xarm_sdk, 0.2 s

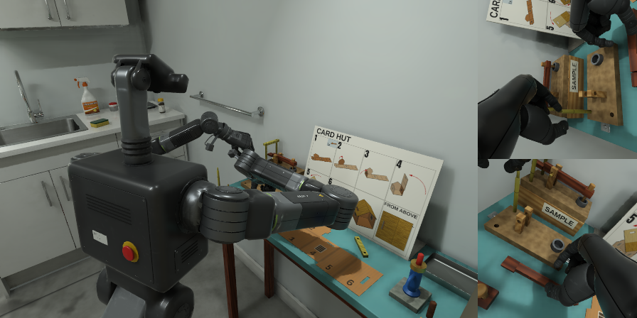R 497 -76 48, 8 22 -97, 94 -35 0, 16, tips 15 25 124, 15 69 125, 6 43 74, -10 40 66, -21 39 60. L 608 40 140, 49 5 -87, -22 97 -7, 8, tips 15 -30 124, 15 -63 125, 7 -43 74, -10 -40 66, -22 -39 60. Base. Camera -357 -504 623, 78 47 -41, 50 -87 -5
right.set_servo_cartesian([496.6, -76.5, 48.4, -180.0, -13.3, 69.4])
right.set_gripper_position(142)
right.move_thumb(15.0, 25.0, 124.3)
right.move_index(15.4, 68.8, 125.2)
right.move_middle(6.5, 43.5, 74.3)
right.move_ring(-9.7, 40.3, 66.0)
right.move_little(-21.3, 38.8, 59.7)
left.set_servo_cartesian([607.9, 39.7, 140.0, -175.6, 29.5, -165.0])
left.set_gripper_position(67)
left.move_thumb(14.7, -30.5, 124.1)
left.move_index(15.2, -62.9, 125.2)
left.move_middle(6.6, -43.3, 74.0)
left.move_ring(-10.2, -40.2, 65.8)
left.move_little(-21.8, -39.0, 59.8)
base.move(0.0, 0.0, 0.0)

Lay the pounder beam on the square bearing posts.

right.set_servo_cartesian([491.2, -74.1, 37.1, -179.9, -11.9, 65.8])
right.set_gripper_position(148)
right.move_thumb(15.1, 24.6, 124.3)
right.move_index(15.3, 69.7, 125.2)
right.move_middle(5.7, 43.6, 74.0)
right.move_ring(-10.5, 39.8, 65.6)
right.move_little(-20.9, 38.8, 58.9)
left.set_servo_cartesian([608.2, 39.3, 140.3, -175.7, 29.4, -165.0])
left.move_thumb(14.7, -30.4, 124.1)
left.move_index(15.1, -62.7, 125.2)
left.move_middle(6.5, -43.3, 74.1)
left.move_little(-21.5, -39.0, 59.9)
base.move(-0.1, -0.1, 0.0)
